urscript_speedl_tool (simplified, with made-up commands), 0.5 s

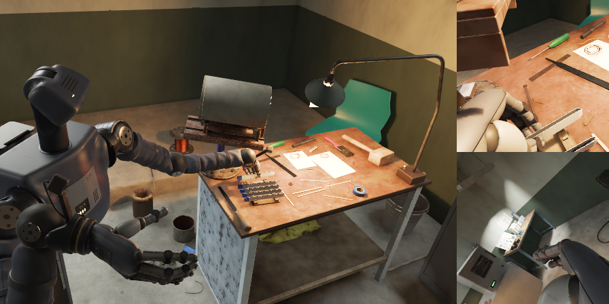R -54 492 497, 86 10 51, 50 10 -86, 96, tips 15 -12 123, 21 106 124, 4 106 125, -13 107 122, -28 104 102. L 219 1068 1509, 42 90 9, 20 0 -98, 2, tips 16 -39 124, 21 -57 125, 4 -55 125, -13 -52 122, -27 -53 110. Base. Camera 1135, 4 54 84, 100 -7 0

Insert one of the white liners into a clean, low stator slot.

right: speedl(in_tool([0.000, 0.000, 0.000, 0.00, 0.00, 0.00]), a=5)
right: rq_move(0)
right: set_thumb([0.000, 0.000, 0.000])
right: set_index([0.000, 0.000, 0.000])
right: set_middle([0.000, 0.000, 0.000])
right: set_ring([0.000, 0.000, 0.000])
right: set_little([0.000, 0.000, 0.000])
left: speedl(in_tool([-0.027, 0.020, -0.030, -0.03, -0.02, 0.05]), a=5)
left: rq_move(255)
left: set_thumb([0.000, 0.000, 0.000])
left: set_index([0.000, 0.000, 0.000])
left: set_middle([0.000, 0.000, 0.000])
left: set_ring([0.000, 0.000, 0.000])
left: set_little([0.000, 0.000, 0.000])
set_base([0.000, 0.000, 0.000])
